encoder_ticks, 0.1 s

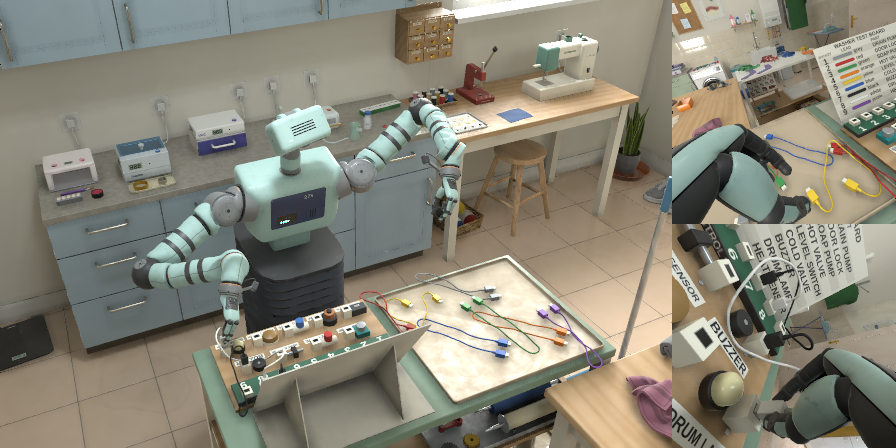R joints 34 70 -16 134 72 -125 91, 477 -360 70, 10 -42 -90, 98 -13 17, 3, tips 11 28 105, 13 49 106, 5 38 53. L joints 59 130 -40 120 155 -49 31, 426 333 247, 0 -50 -87, -100 0 0, 15, tips 12 -20 104, 13 -59 105, 6 -36 62. Torso joints 183. Base. Camera 1841 -605 1320, -77 33 -55, 41 91 -2
2431,2848,1865,3570,2862,629,3082,3,11,28,105,13,49,106,5,38,53,2715,3530,1588,3411,3811,1492,2402,15,12,-20,104,13,-59,105,6,-36,62,183,0,0,2048

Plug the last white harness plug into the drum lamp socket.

2427,2849,1864,3570,2858,635,3077,0,14,42,100,15,35,100,5,38,53,2714,3530,1589,3411,3811,1492,2403,15,13,-20,104,13,-59,105,5,-37,61,183,0,0,2048
